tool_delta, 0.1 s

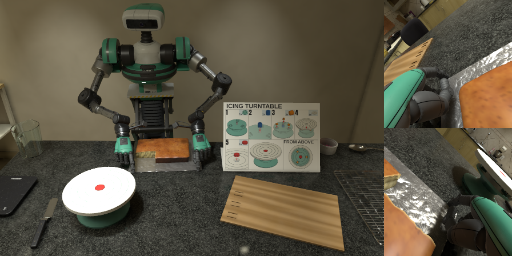R -286 792 1095, 4 98 -19, 23 -20 -95, 0, tips 32 78 94, 29 112 120, 5 40 64, -10 37 59, -22 37 54. L 27 792 1114, 3 98 -20, -19 20 96, 0, tips 33 -78 94, 29 -110 121, 6 -40 64, -10 -38 59, -22 -38 54. Base. Camera 787, 0 48 88, 100 0 0

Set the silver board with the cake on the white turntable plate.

R505469495501499503501t500500500i500493503m500500500r500500500l501500500 L496524498499500503500t500500500i499506503m500500500r500500500l500500500 B500500500
